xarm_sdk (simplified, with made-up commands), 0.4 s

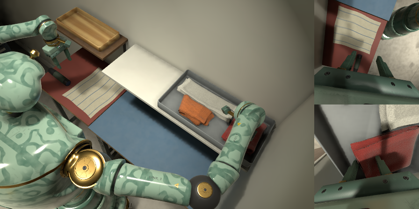R 461 -583 1140, 12 -13 -98, 99 -9 13, 52. L 414 317 1069, -1 -15 -99, -100 2 1, 60. Base. Camera -42 -474 1960, 48 25 -84, 53 -85 5
right.set_servo_cartesian([461.0, -583.3, 1139.6, 172.5, 6.8, 83.7])
right.set_gripper_position(403)
left.set_servo_cartesian([413.9, 316.7, 1069.3, 179.4, -8.6, -90.9])
left.set_gripper_position(464)
base.move(0.0, 0.0, 0.0)

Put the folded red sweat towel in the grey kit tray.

right.set_servo_cartesian([460.3, -582.8, 1155.8, 173.2, 6.8, 83.2])
right.set_gripper_position(442)
base.move(0.2, 0.0, 0.0)
